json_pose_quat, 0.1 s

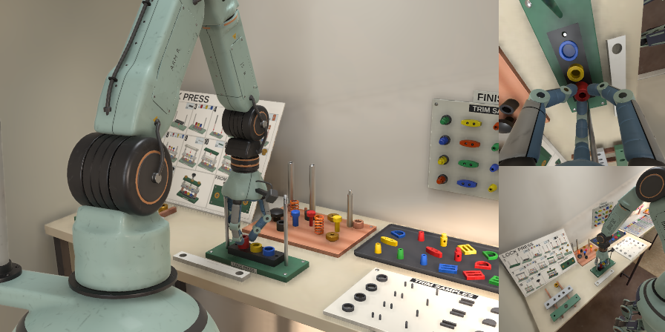R 366 -45 55, -3 4 -100, -47 88 5, 19, tips 0 -16 146, 15 9 146, -16 9 146. Base. Camera -826 -505 610, 89 33 -30, 34 -94 -3
{"arm": {"position": [0.366, -0.045, 0.055], "rotation": [0.009, 0.242, -0.970, -0.023], "gripper": 0.019, "thumb": [0.000, -0.016, 0.146], "index": [0.015, 0.009, 0.146], "middle": [-0.016, 0.009, 0.146]}, "base": [0.000, 0.000, 0.000]}

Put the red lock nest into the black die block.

{"arm": {"position": [0.366, -0.045, 0.053], "gripper": 0.004, "thumb": [0.000, -0.004, 0.140], "index": [0.000, 0.001, 0.138], "middle": [-0.001, 0.000, 0.138]}}
